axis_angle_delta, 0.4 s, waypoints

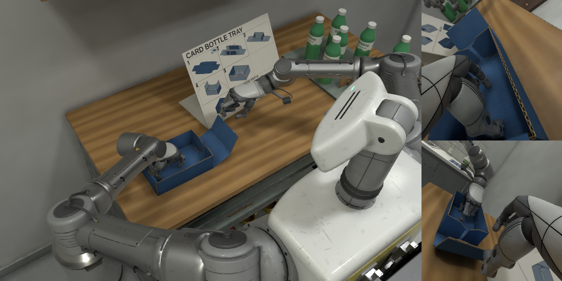R 631 -180 132, 14 42 -89, 27 85 45, 23, tips 15 24 122, 17 79 123, 7 47 80, -11 43 71. L 624 73 16, 1 0 -100, -10 100 0, 42, tips 12 -11 131, 16 -92 133, 6 -47 80, -11 -43 71. Base. Camera -124 428 1115, 54 -38 -75, -56 -83 1

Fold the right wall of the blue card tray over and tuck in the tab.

right position: -0.8 -4.4 -5.3; rotation: 0.99 -0.14 0.05 4.0; gripper: 2.5; thumb: 0.0 -0.1 0.0; index: 0.0 0.0 0.0; middle: 0.0 0.0 0.0; ring: 0.0 0.0 0.0
left position: -0.3 0.0 -1.5; rotation: 0.02 0.87 -0.49 0.6; gripper: 4.3; thumb: 0.0 -0.1 0.0; index: 0.2 0.0 0.0; middle: 0.0 0.0 -0.1; ring: 0.0 0.0 0.0
base: 0.0 0.0 0.0
